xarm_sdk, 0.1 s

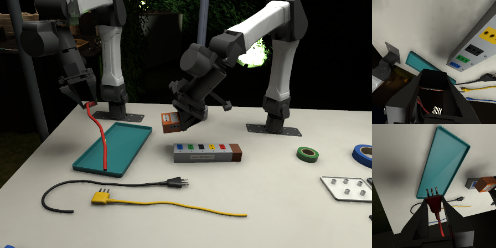R 293 -294 150, 9 32 -94, -45 86 25, 34. L 252 -30 95, -5 -62 -79, 93 26 -26, 50. Camera 914 16 423, -89 -5 -45, -8 100 5
right.set_servo_cartesian([293.3, -293.5, 149.9, 165.1, 12.8, -155.9])
right.set_gripper_position(381)
left.set_servo_cartesian([252.4, -30.3, 95.4, -161.7, 34.0, 116.1])
left.set_gripper_position(562)

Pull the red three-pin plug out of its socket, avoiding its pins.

right.set_servo_cartesian([290.2, -315.3, 130.8, 168.0, 7.2, -160.7])
right.set_gripper_position(267)
left.set_servo_cartesian([254.5, -75.3, 91.0, -167.1, 35.7, 114.5])
left.set_gripper_position(449)
